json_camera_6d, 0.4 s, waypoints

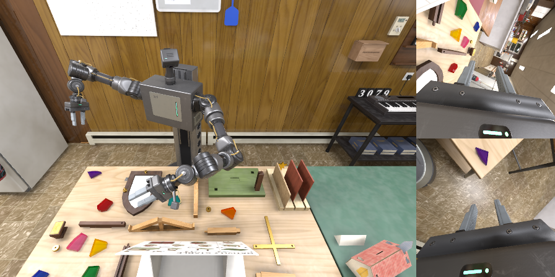R -747 -90 1118, -9 96 25, -39 20 -90, 39. L -265 230 718, -90 44 -1, -30 -64 -71, 47. Base. Camera 882, 1 -79 -62
{"right": {"position": [-0.747, -0.090, 1.118], "rotation": [0.917, 0.174, -0.359, -0.389, 0.196, -0.900], "gripper": 0.039}, "left": {"position": [-0.265, 0.230, 0.718], "rotation": [0.321, 0.631, -0.706, -0.304, -0.637, -0.708], "gripper": 0.047}, "base": [0.000, 0.000, 0.000]}

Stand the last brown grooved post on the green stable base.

{"right": {"position": [-0.747, -0.090, 1.118], "rotation": [0.917, 0.174, -0.359, -0.389, 0.196, -0.900], "gripper": 0.039}, "left": {"position": [-0.289, 0.267, 0.716], "rotation": [0.540, 0.768, -0.344, -0.157, -0.309, -0.938], "gripper": 0.047}, "base": [0.000, 0.000, 0.000]}
